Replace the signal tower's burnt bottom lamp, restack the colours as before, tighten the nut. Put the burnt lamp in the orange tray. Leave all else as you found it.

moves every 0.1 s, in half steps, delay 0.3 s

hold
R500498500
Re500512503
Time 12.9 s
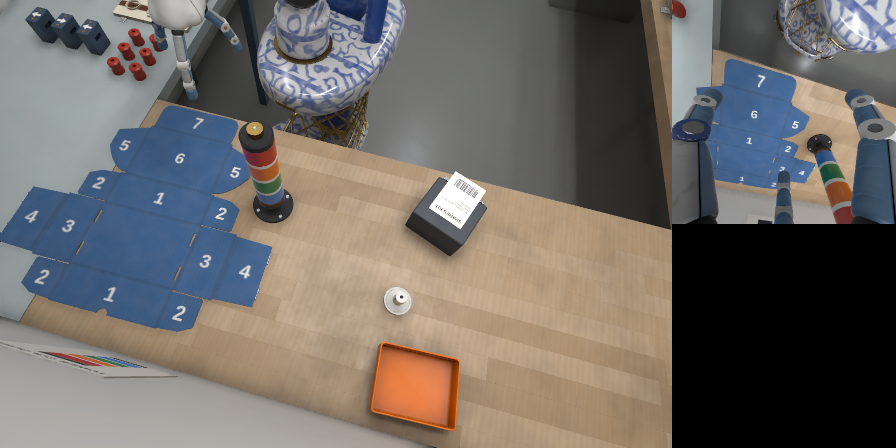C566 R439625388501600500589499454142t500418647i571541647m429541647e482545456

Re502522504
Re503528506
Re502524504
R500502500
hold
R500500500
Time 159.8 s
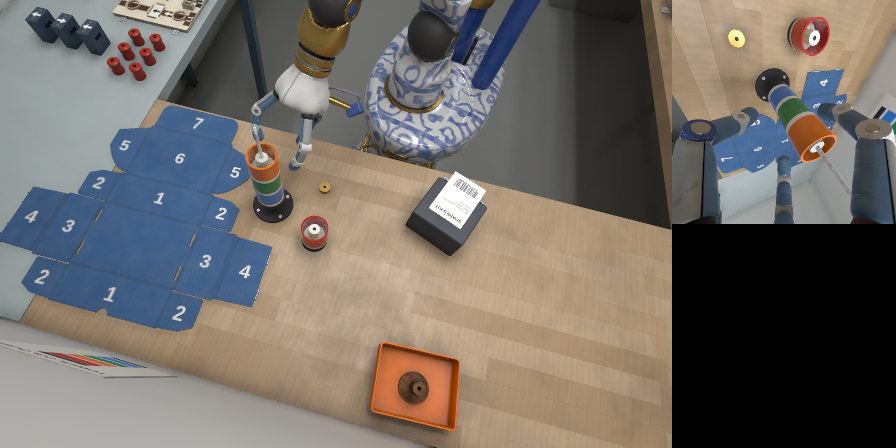C566 R484634349470589467440455433079t500459646i544525646m456525647e557550425

R549574442500488500500
R543576436499488499500
R529572431497488500500
R512566429497488500500
R495550438497490500500
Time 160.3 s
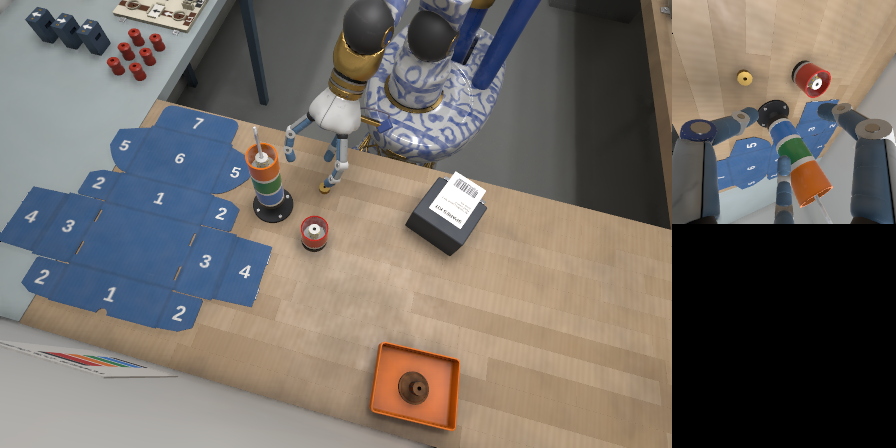C566 R499645343473589463448454427079t500459646i544525646m456525647e558550424

R486530454499494501500
R488512475499496501500
hold
hold
R500500500
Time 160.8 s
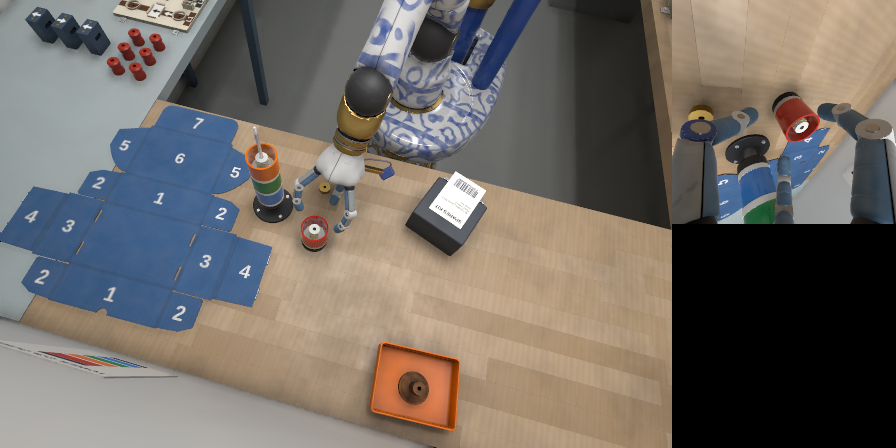C566 R501660327476589460455454424079t500459646i544525646m457525647e547553407

R499502499t500503500i497499500m502498500
R497512494t500505500i495497500m504497500
R493522490
R490532485t500505500i496497500m504498500
R490536482t500505500i496498500m504498500
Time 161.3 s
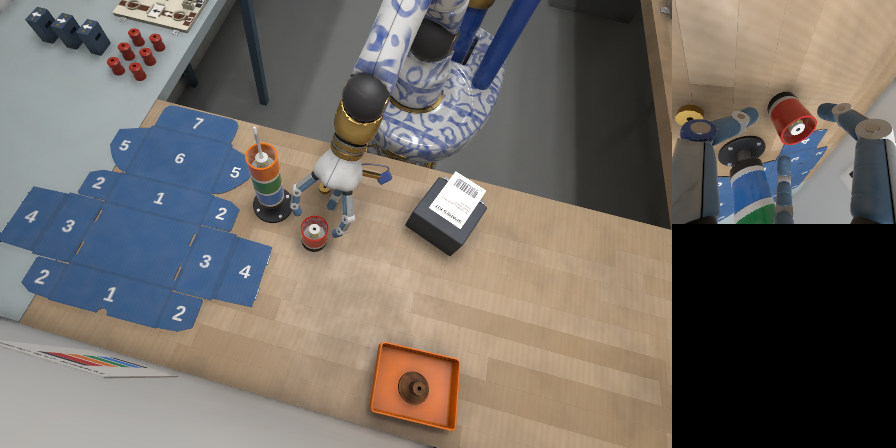C566 R501661325476588459456453424078t500459646i543525646m457525647e546554406

R492534485t500505500i496498500m505498500
R494526489t500505500i496498500m505498500
R497512494t500505500i496498500m505497500
Rt500505500i496498500m504497500
Rt500505500i496498500m505497500
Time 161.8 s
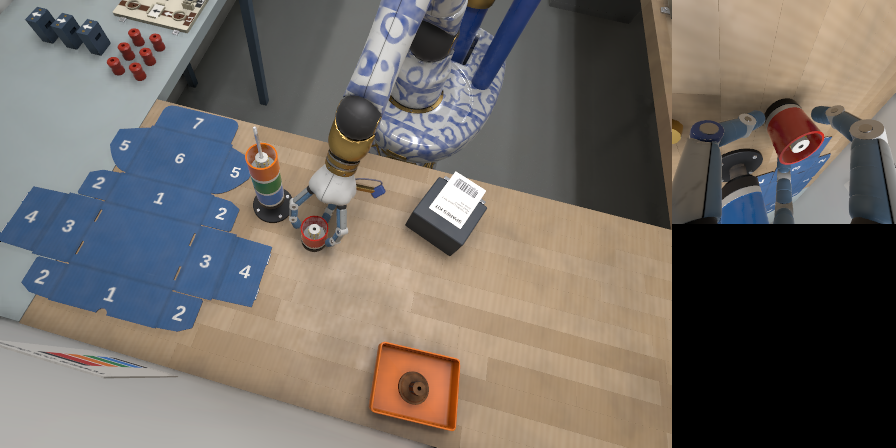C566 R498669322476588460456453423063t500468646i537521646m463522647e542557399

Rt500501500i499500500m501499500
Rt500503498i495497499m506497498
Rt500507497i490494497m511494496
Rt500511496i485491496m515491495
Rm514492496
Ri486493496
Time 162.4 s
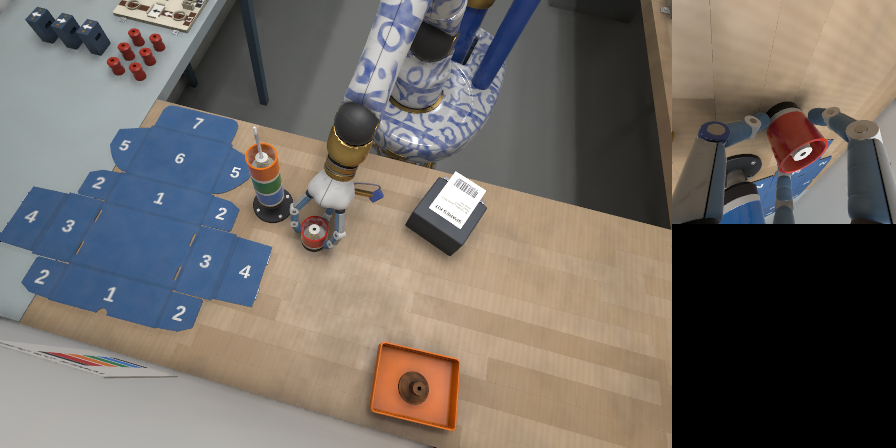C566 R498671321476588459456453424054t500472647i534520647m467519647e541557397

hold
R500490500
R500478500
R499452501
R496428502
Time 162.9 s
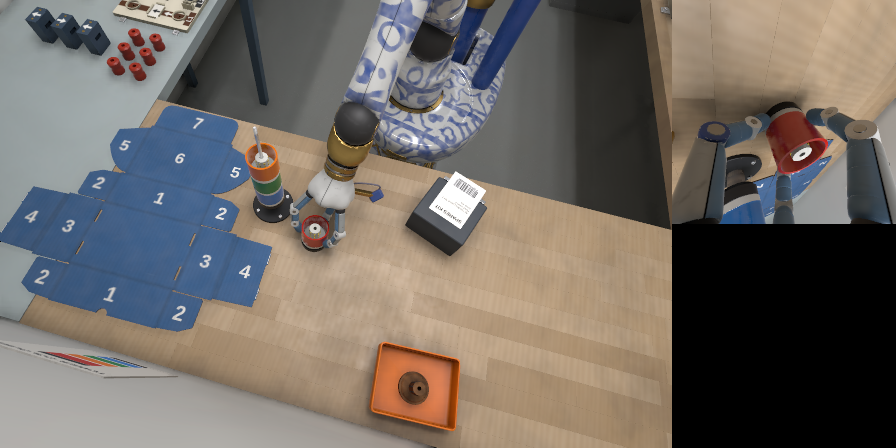C566 R498671321476588459456453424051t500474646i532518646m468518646e541557397

R493410504500502500500
R490402507501506499500
R485398513501508499500
R478396518501510499500
R474394519501512499500
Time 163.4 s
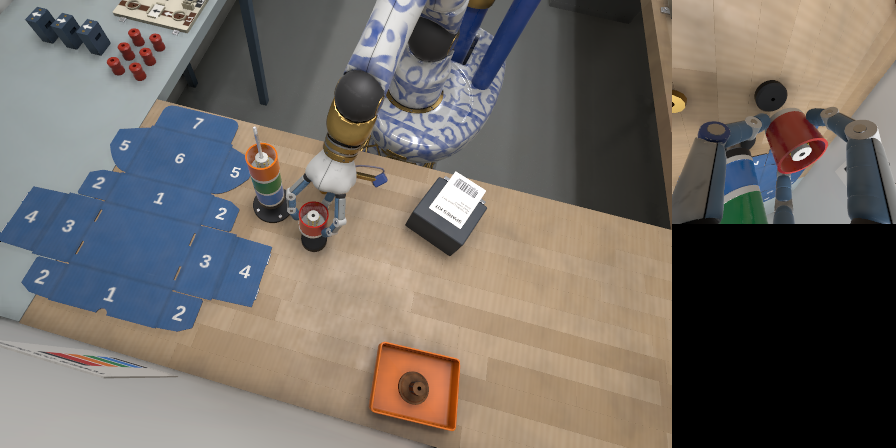C566 R497654322476588460455453424051t500474646i532518646m468518646e546554405

R472392521501512499500
R472392521503512500500
R472392521501512501500
R470396521500514500500m514494496
R464400527501514499500
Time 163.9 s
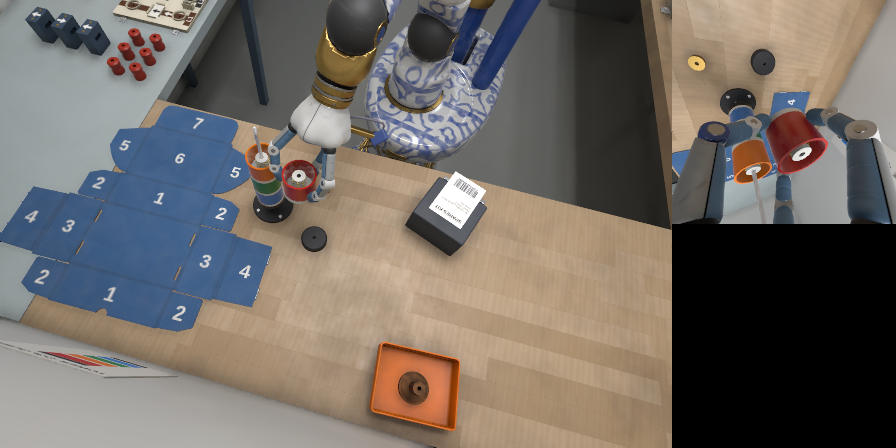C566 R491625327474589463447455428051t500474646i532518646m468518646e552551416

R453414535501512499500
R443434543501512499500
R448462541
R459484532500506500500
R478496518
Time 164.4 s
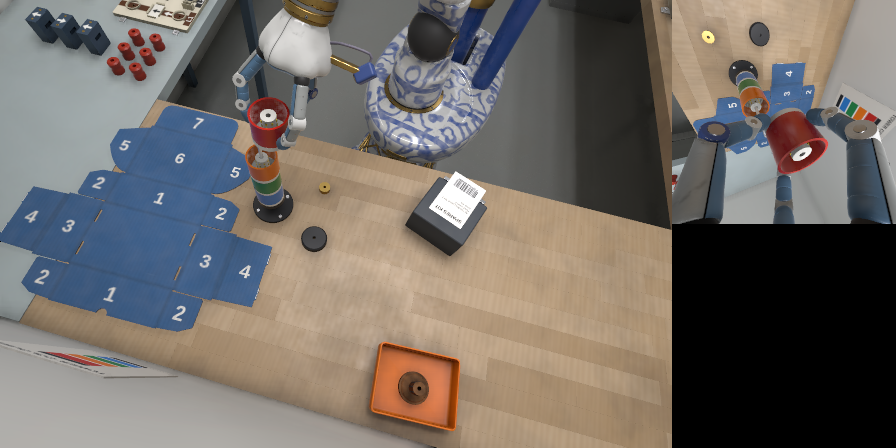C566 R481600334471590467439456434051t500474646i533518646m468518646e552551418

R492498506501502501500
hold
Ri485494496
hold
R501502499
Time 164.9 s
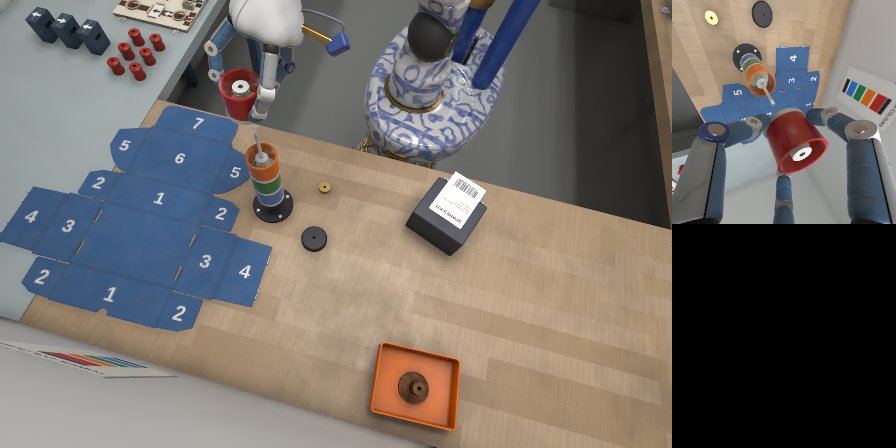C566 R474596340469590469437456436051t500474646i533518646m468518646e550551417

R503514500
R506526500
R507536501
R507538501501500499500
R504532501
R500526500
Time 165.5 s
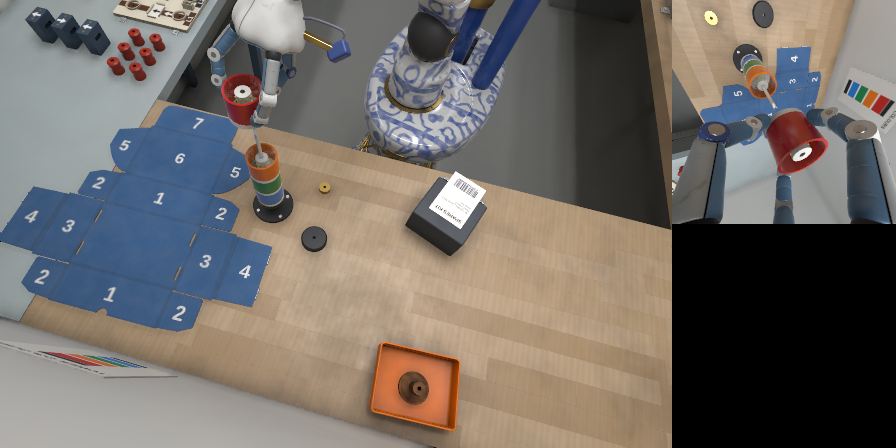C566 R474599340469590469437456436051t500474646i532519646m468518646e551551418

R500518500
R499512501
R500508500m515495497
hold
hold
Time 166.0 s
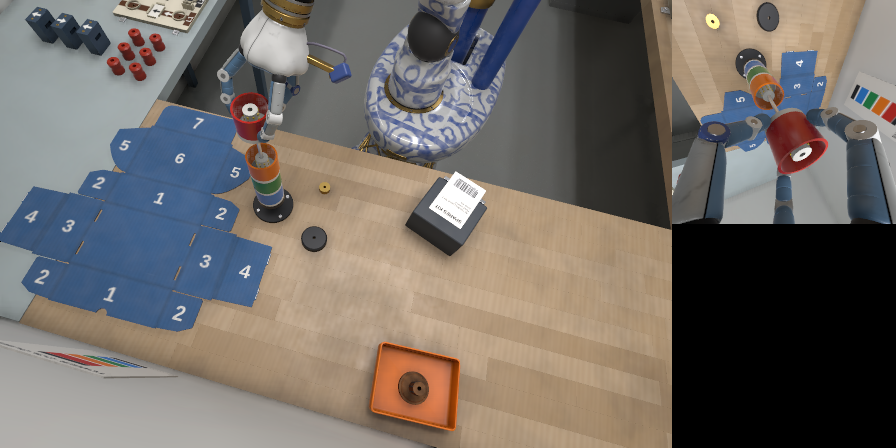C566 R475607340470590470436457436051t500474646i532519646m468518646e551551418

hold
R500514500
R500532500
R500552500
R500562500
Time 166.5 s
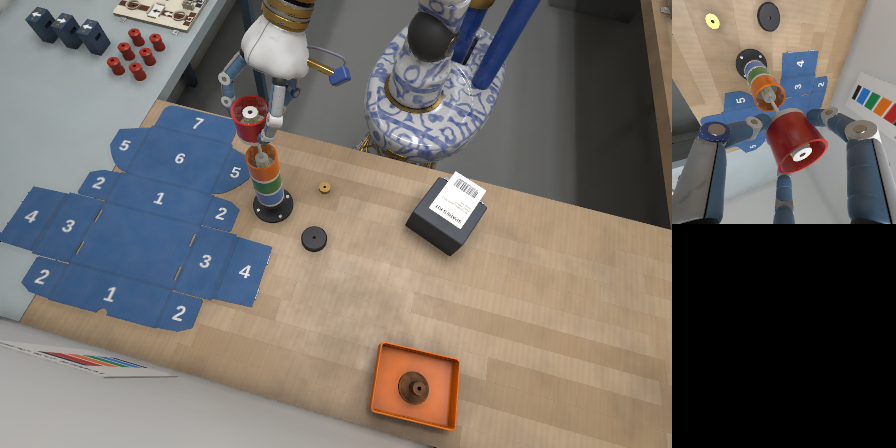C566 R475609340470590470436457436051t500474646i532519646m468519647e551551418

R500558500
R500546500
R500530500
R499518499
R500508500
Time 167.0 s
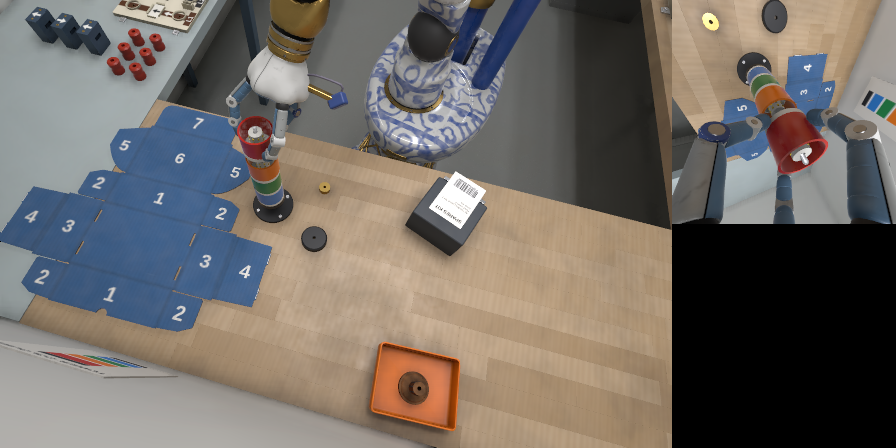C566 R475621340470590470436457436051t500474646i532519646m468519647e550551417

hold
Rt500508497m516493495
hold
Rt500494500i506503501m494503501
Rt500495499i507504501m493504501
Ri507504501m493504501
Rt500493500i506504500m494504500
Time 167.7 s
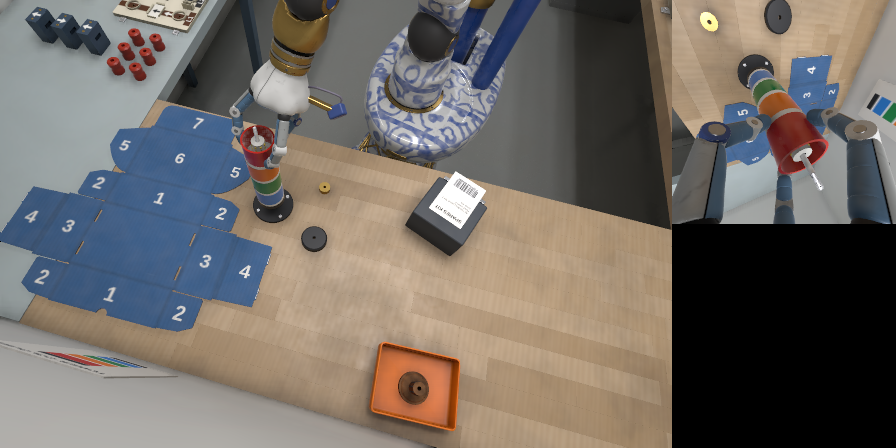C566 R475626340470590469436457436050t500475646i532519646m468519647e550551417

Rt500491501i505503499m495503499
Rt500490501i505503499m495502499
Rt500494501
Rt500497501
hold
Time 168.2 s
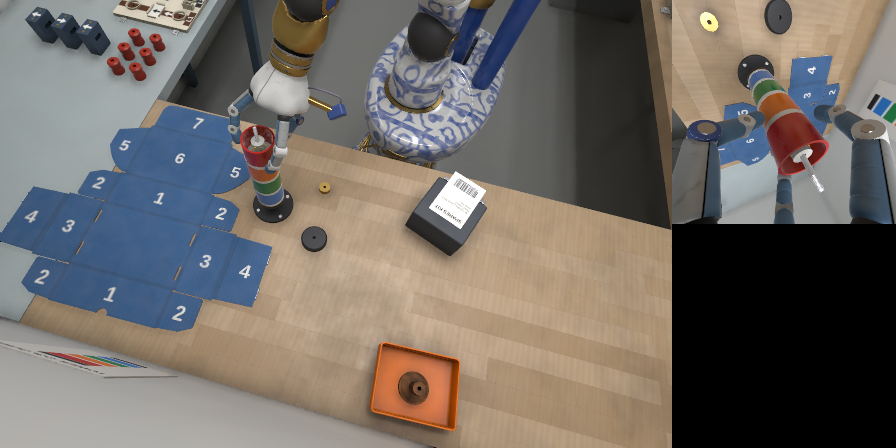C566 R475626340470590470436457436070t500465645i541524647m459524647e550551416

hold
R501478501501496499500t500494500i497498500m503498500
R504456504504492496500
R507434510508486491500
R507422510512482490500
R509416508514480488500
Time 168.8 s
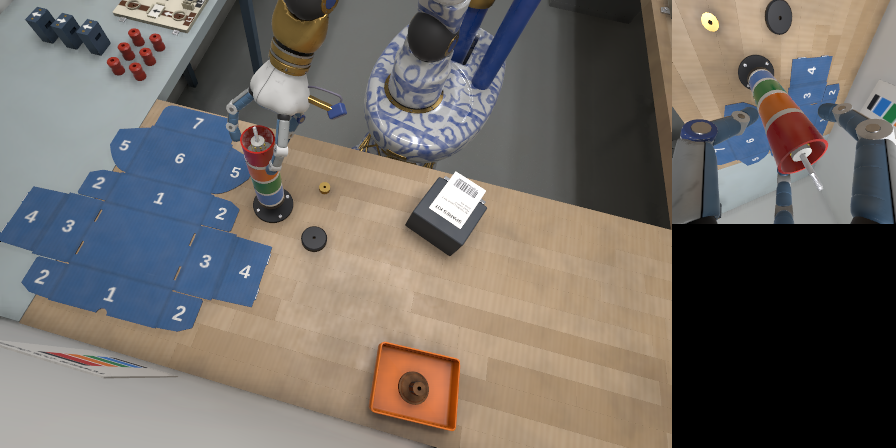C566 R475625340470591470437458435079t500458647i544525646m457525647e550551417

R513418504514480488500
R518430492515480490500
R525450479517480491500
R533484459517480491500
R539512444517480491500
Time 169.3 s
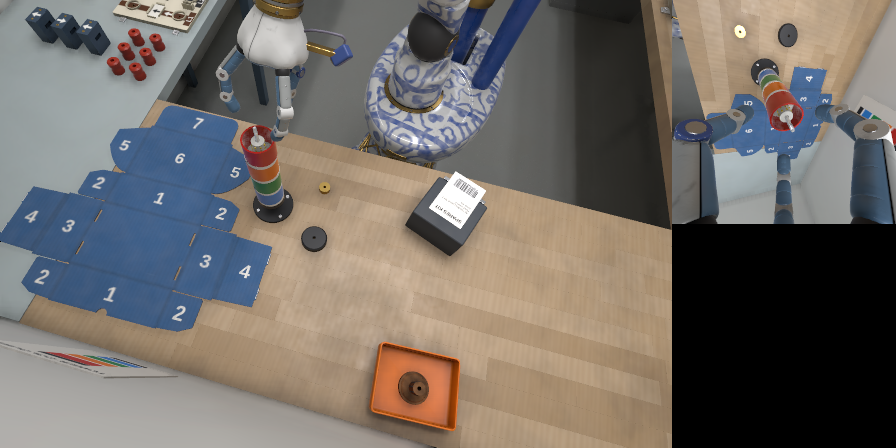C566 R478605342483595475445470422079t500453647i541524646m459523647e548552415

R542538432517480491500
R541554427517480491500
R539566429515480492500
R536576438515480495500
R525588455511484497500
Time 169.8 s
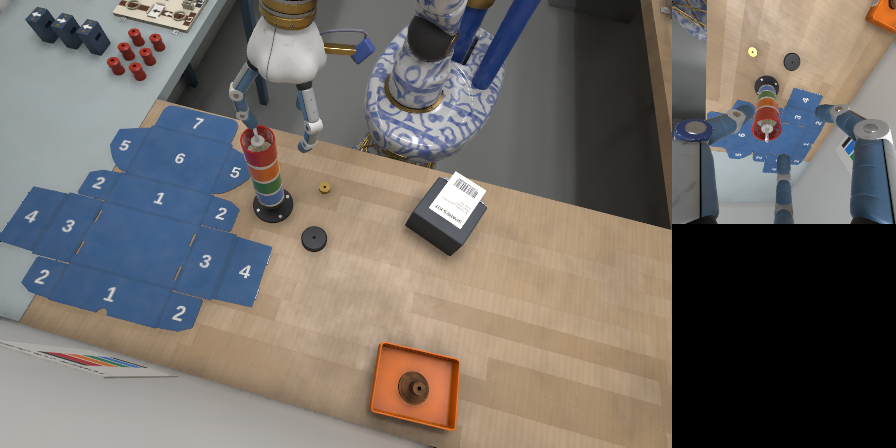C566 R487602332494599488459486410079t500453647i541524646m459523647e541556403

R516596471508490497500e485516475
R507602487504494498500
R501604496
R501604501
R499602501
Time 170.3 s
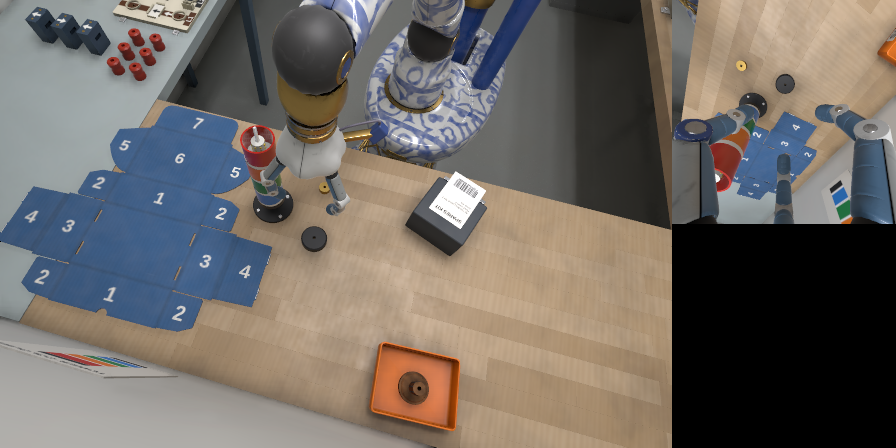C566 R496624318500600500473500404079t500453647i541524646m459523647e536562390

R499600501
R500596500
R500574500
R500550500
R500524500
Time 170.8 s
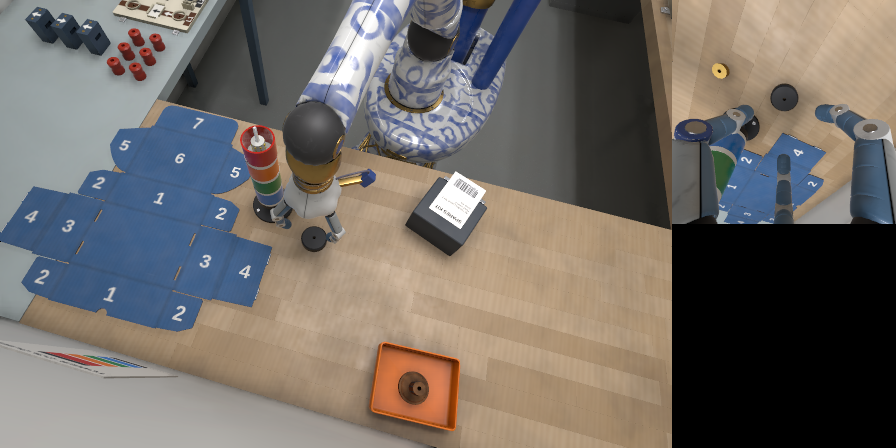C566 R496652318500600501474501404079t500453647i541524646m459523647e533565386

hold
R499500501
hold
R500500500
hold
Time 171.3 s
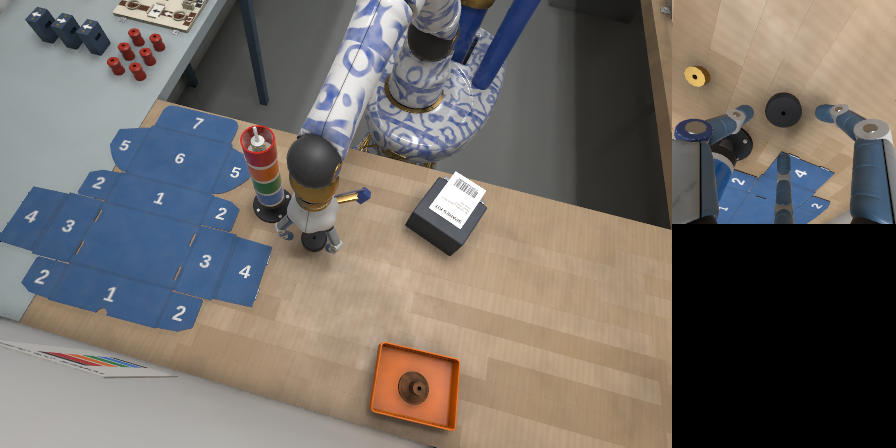C566 R496664317500600500474500404079t500453647i541524646m459523647e531567383

R501506501t500505500i496497500m504498500
R504520501
R504534501t500505500i496498500m504498500
R503542500t500505500i496498500m504498500
R501540501t500505500i496498500m505498500
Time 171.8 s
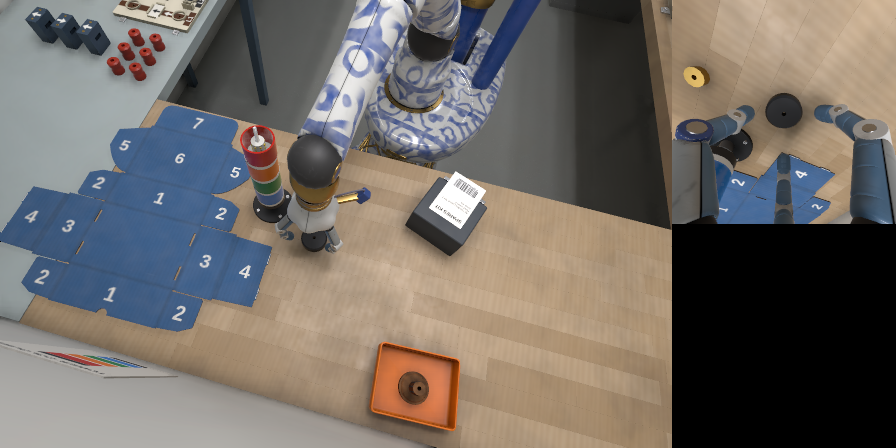C566 R496665318500600500473500404074t500456647i540523646m461522647e531567383

R500534500t500505500i496498500m505498500
R500522500t500505500i496498500m505497500
R501510501t500505500i496498500m504497500
Rt500505500i496498500m504497500
R500502500t500505500m505497500
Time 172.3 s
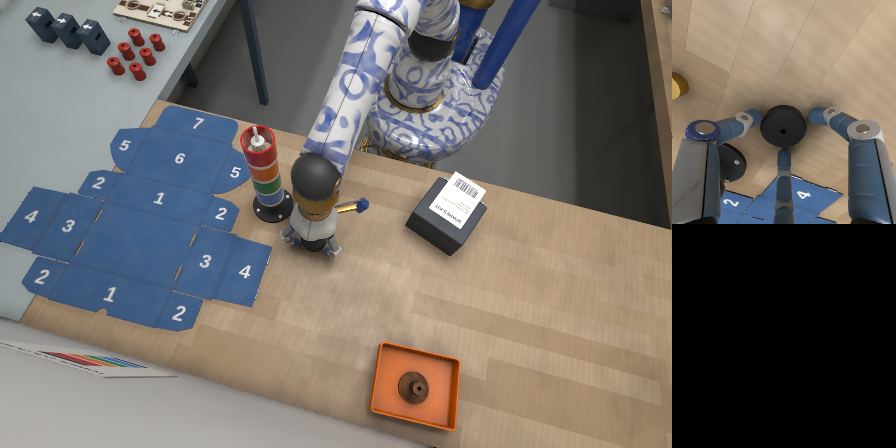C566 R497675318500600501473500404060t500463647i534520646m467520647e530570381

Rt500500499i497497501m500499500
Rt500499500i496498501
Ri496498500
R499490501500500500500i495497500
R499468501
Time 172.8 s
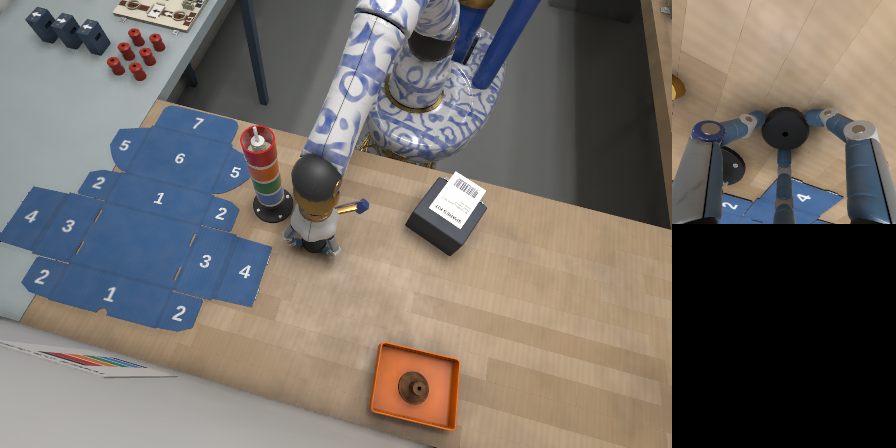C566 R497675318500600500473500404053t500467647i531518647m470518647e530570380

R500442500t500504499i497498499m505498499
R500422500t500509498i493496497m511495497
R497412503500498500500t500513496i487493495m516492494
R493408504500494500500i486492495m516491494
R489404506501490499500
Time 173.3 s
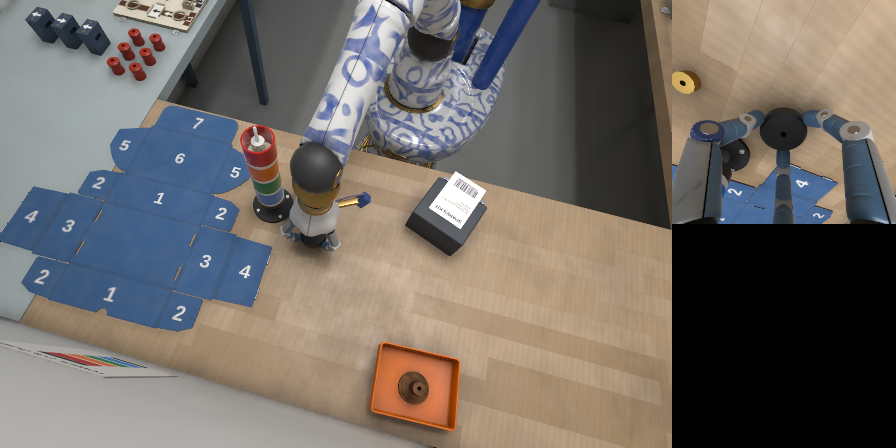C566 R497667318500600500473500404052t500467647i529516647m469517647e531568383

R485404508501484499500
R481404512501480499500i486493495
R474402516501480501500
R465402520501480501500
R461402521501480499500
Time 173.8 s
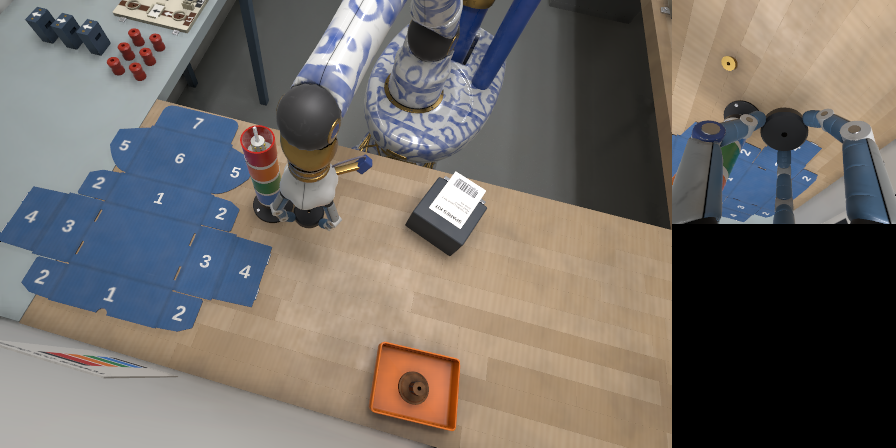C566 R494642319500600500483500401050t500468647i528516647m471517646e534563389

R458402524501480499500
R455404524500480500500
R447416530501478501500m514490495
R433432536503478500500
R433456536501482499500
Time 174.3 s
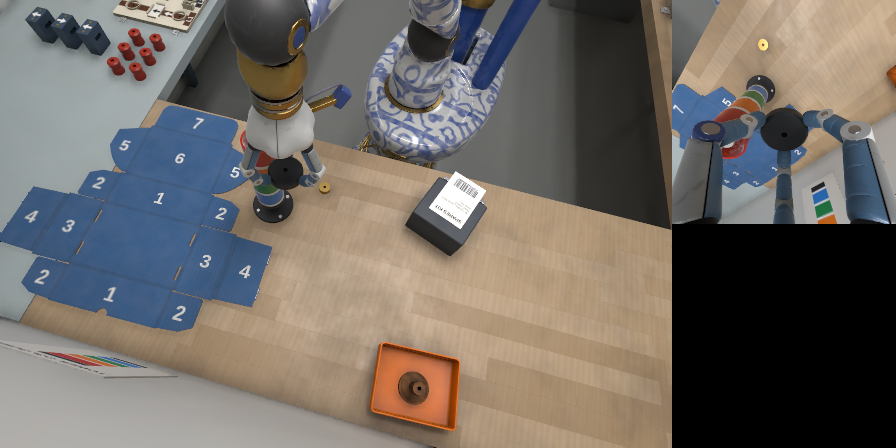C566 R484615325500600500502500400050t500468646i528516646m471517646e531563392

R443480532500488500500
R464494521501492501500
R483498509
hold
hold
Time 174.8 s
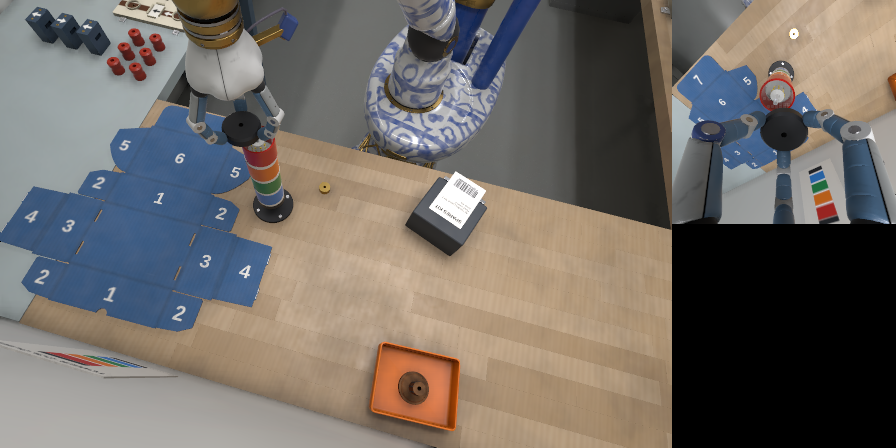C566 R469602333500600499517499402050t500468647i528516646m470517646e521569389

hold
R510504510
R520508519
R526512525501500501500
R522520521
R513522512
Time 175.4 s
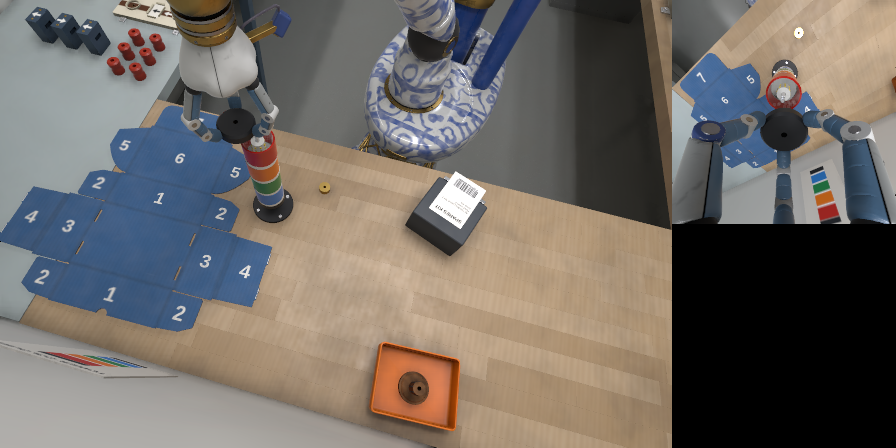C566 R469603334500600500518500402050t500468647i528516646m470517646e521569390

R506522505
R500520500i486494495
R499514499
R499508501
hold
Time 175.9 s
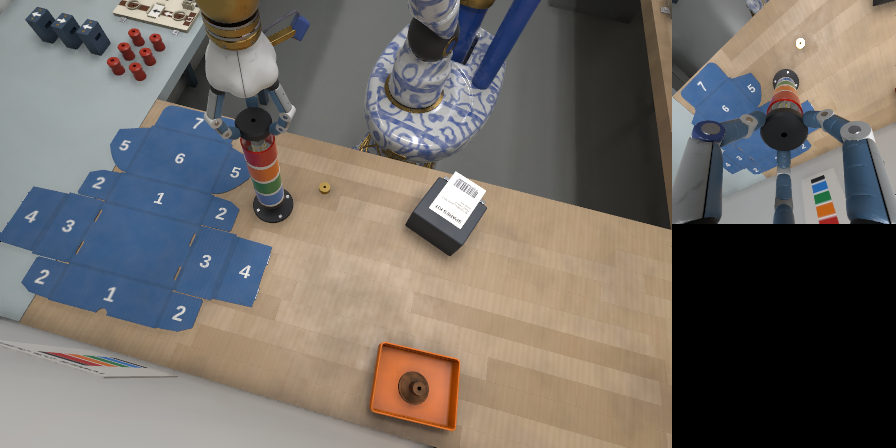C566 R473607339499600501518501402050t500468647i528516646m470517646e528562397

hold
hold
R500514500
R500526500
R500528500
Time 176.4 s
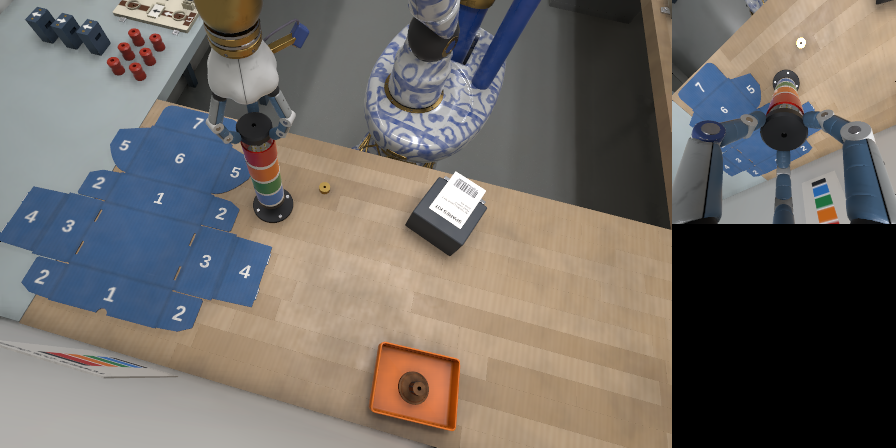C566 R473610339499600501518501402050t500468646i527517646m470517647e528562397

R500520500
R500510500
hold
hold
Rt500508498i490495498m512493497
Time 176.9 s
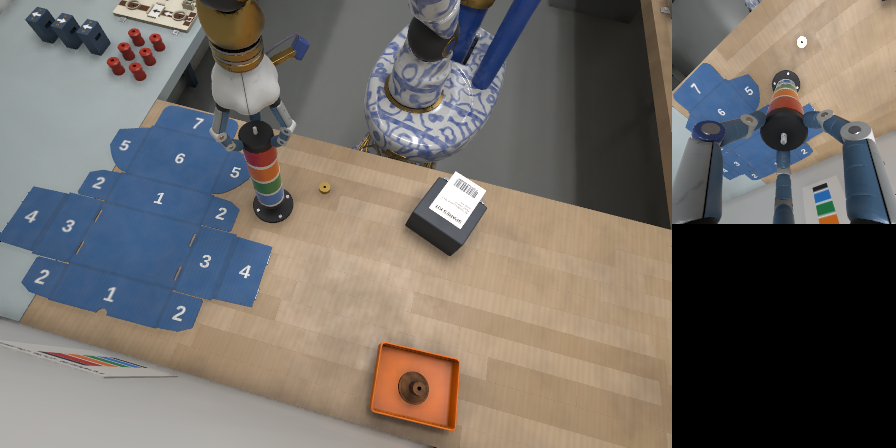C566 R473615339499600501518501402050t500468647i527517646m470516647e528561398

Rt500494503i503502503m500501502
Rt500472505i523513505m480512505
Rt500460503i533519503m468519502
Rt500460497i536520498m465521498
Ri525513495m476514495
Rt500489496
Rt500496498
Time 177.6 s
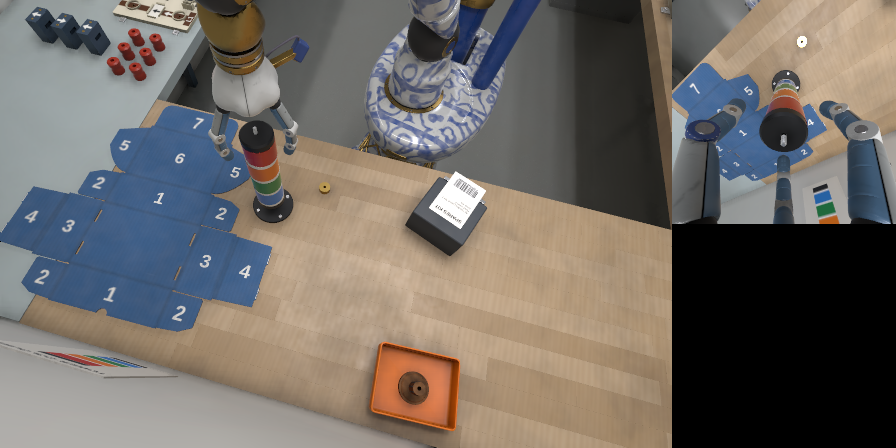C566 R473615338499600501518501402109t500435652i553531651m446530651e528561398

hold
hold
R500488500t500511500i495498500m505498500
R501478501t500513500i490495500m510495500
R503470500t500512500i490495500m510495500
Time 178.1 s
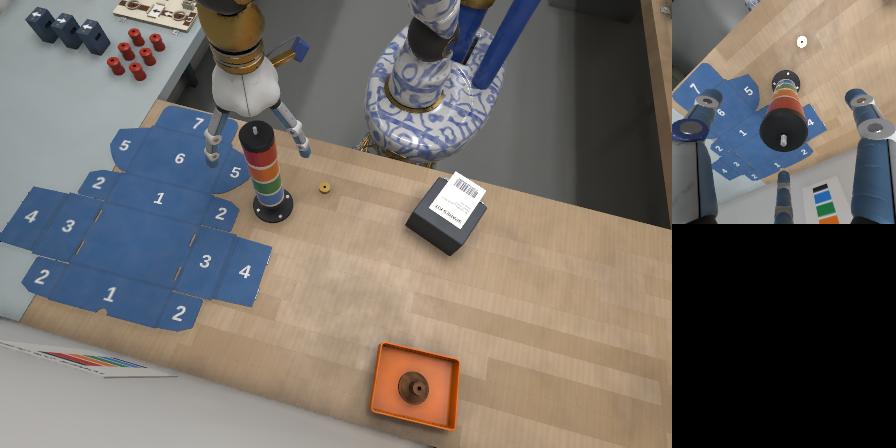C566 R473615338499600501518501402142t500418646i571541647m429540647e528561398

R504468501500498500500t500507500i491495500m509495500
R510474504500490500500t500506500i491494500m509495500
R519486506500478500500t500505500i491494500m509494500
R530500512500458500500t500505500i491495500m509495500
R539510514501442499500t500506500i491495500m509495500
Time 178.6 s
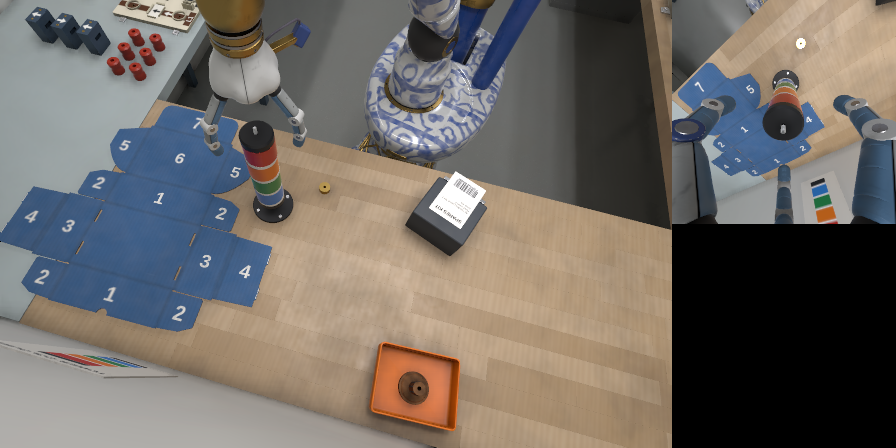C566 R474609339499600501520501402118t500434647i558534647m442534647e528561398

R549516518501434499500t500507500i491495500m509495500
R556520519501432499500t500508500i490494500m509494500
R559522522500434497500t500508500i490494497m510494497
R557526521500434497500t500508500i490494492m510494493
R554532521501434499500t500508500i490494488m510494489
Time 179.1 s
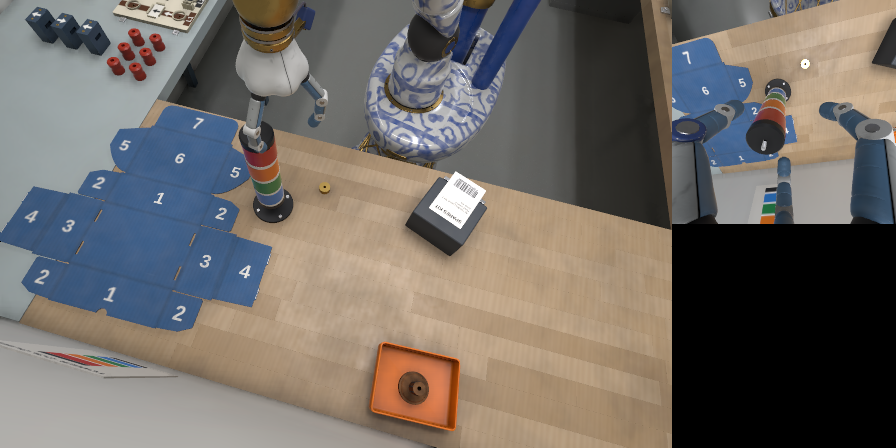C566 R484610342499600500561501421090t500443647i544526647m456526647e535557404

R550536520501436499500t500509496i490494489m510494489
R539544514501450499500t500511491i490495493m510495492
R529552510500466500500t500512488i497498497m505498496
R519560506500482500500t500512490i497499499m502499499
R511564502t500510494i497498500m502498500
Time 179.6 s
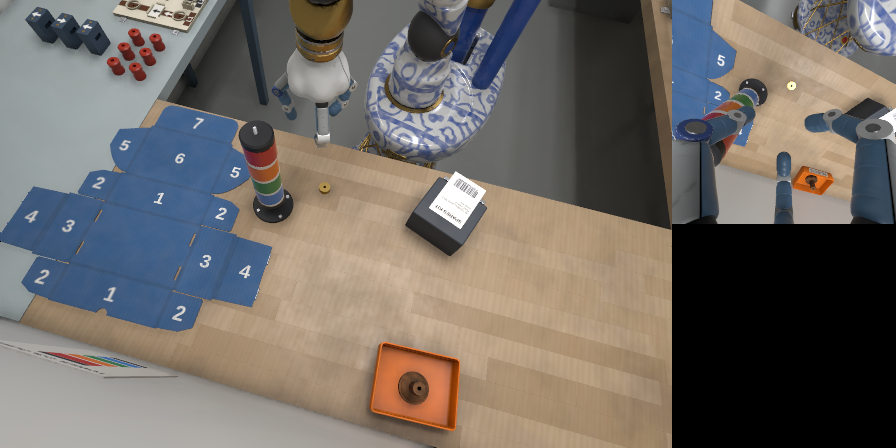C566 R498619348500600500595500469055t500457645i528516634m472516635e546552413

R504566501t500507498
R500566500t500497504i497498499m503498499
R500566500t500493503i499500500m501500500
R500566500t500499498
R500566500t500503496i501500500
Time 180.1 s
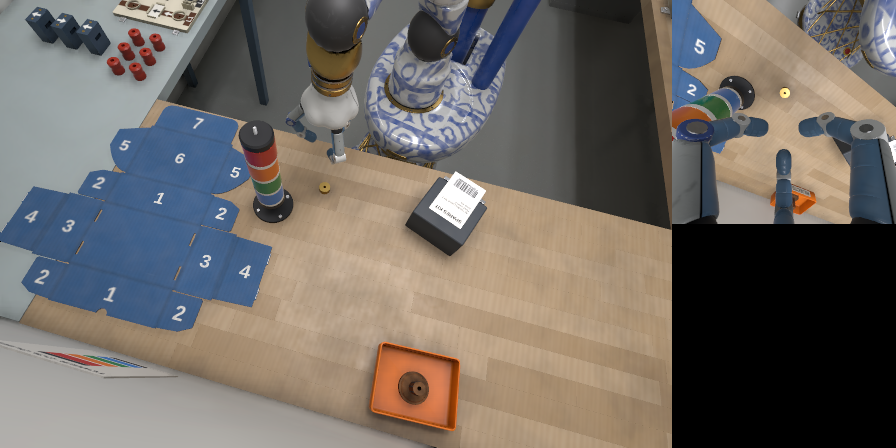C566 R502635349500600500598500480037t500473633i522513633m477513633e547552414

R500566500t500504498
R500566500t500503500
R500564500t500503499i498499499m502499499
R500556500t500505498i494497497m506496497
R500548500t500501500i500501500m499500500
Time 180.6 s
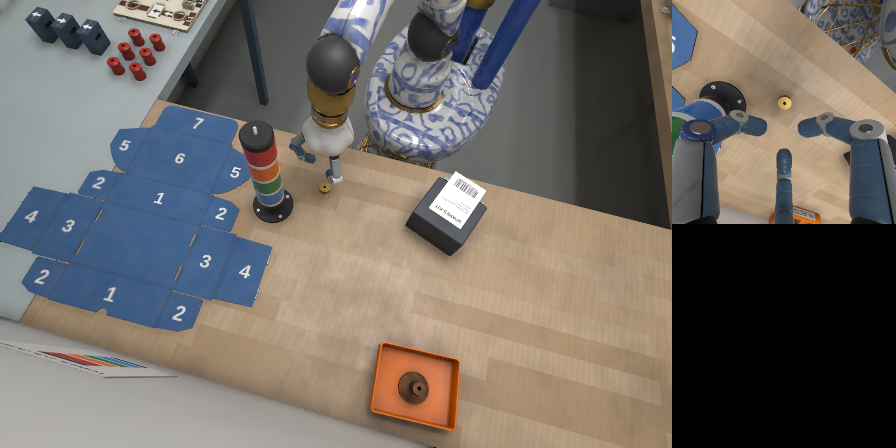C566 R502654349500600500598500479037t500472633i522512632m478513633e543553410

R500536500t500500501i502501501m498501501
R500524500
hold
hold
R500500500
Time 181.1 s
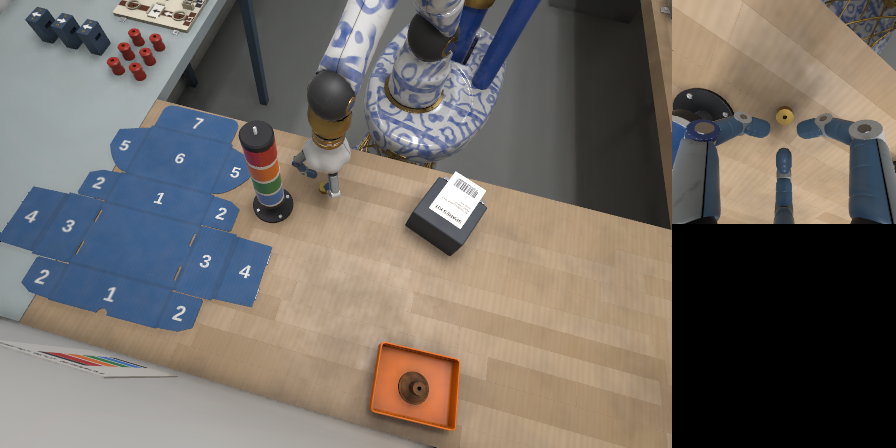C566 R502667349500600500598500479034t500475632i521512632m479512632e537556405

hold
R500502500
R500512500
R500526500
R500540500
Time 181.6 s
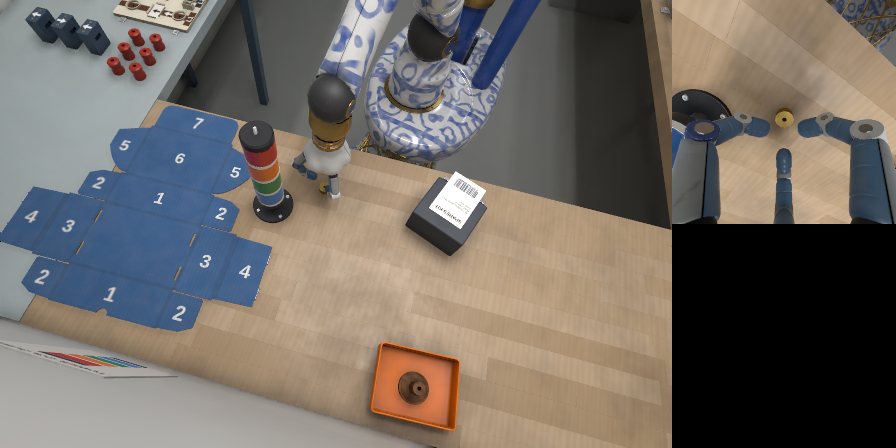C566 R502668349500600500598500479035t500475633i522512632m478513632e537556405

R500546500499498499500
R500538500
R500528500
R501514501
hold
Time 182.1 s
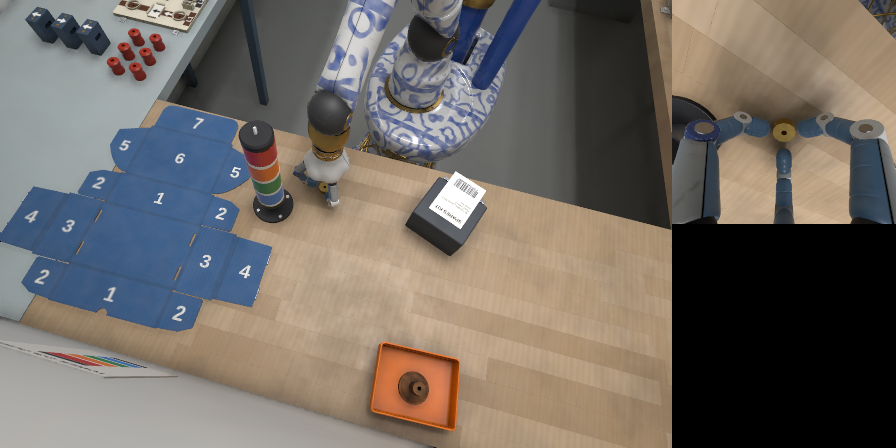C566 R502677349500600500598500480035t500475633i522512632m478513632e533558402

hold
R500502500t500505500i496498500m504498500
hold
Ri496498501m504498501
Rt500503501i497498501m503498501
Ri496498501m504498501
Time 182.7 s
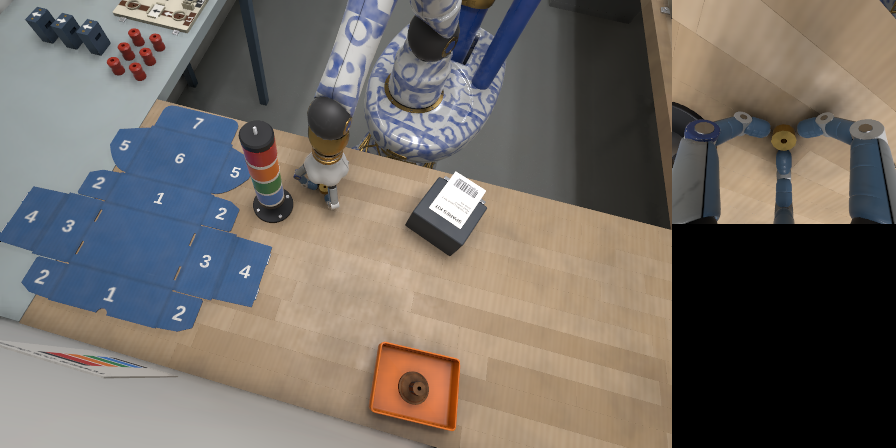C566 R502679349500600500598500480033t500476632i521512632m479512632e531559400

Rt500498500i500500501m504498500
Rt500500499i499500500m501500500
Rt500503498i496498498m503498498
Rt500506497i492496495m507496495
Rt500506497i491495495m509495495
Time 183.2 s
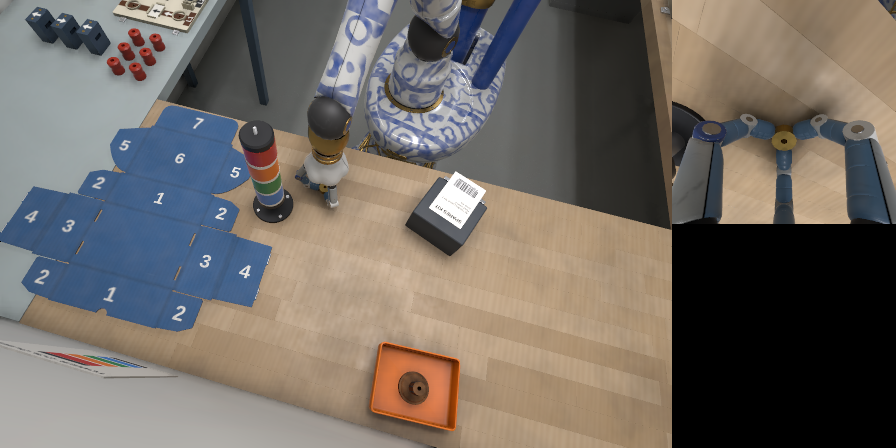C566 R502679349500600500598500480023t500480633i517510633m484509633e531559400

hold
hold
hold
hold
R500476500
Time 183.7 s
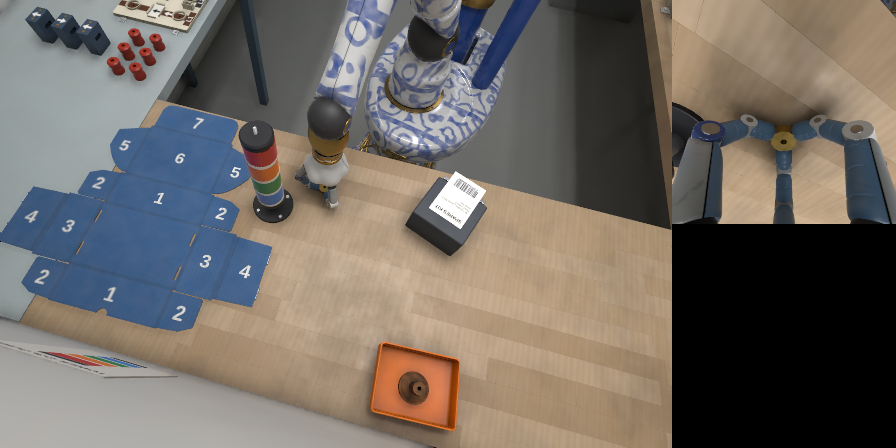C566 R502679349500600500598500480021t500481632i516509631m485509631e531559400

R500450500
R500426500
R499412501
R497404500
R496402499
R493400496503494500500
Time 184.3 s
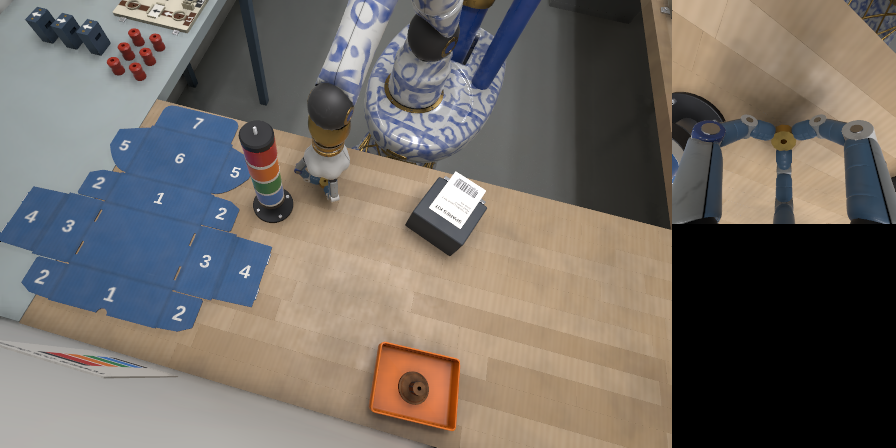C566 R502670349500600500598500480021t500481632i516509632m485509632e536557404

R489396495503484500500
R484394493500472500500
R481392494500462500500
R478390491501456499500
R474390490501456499500
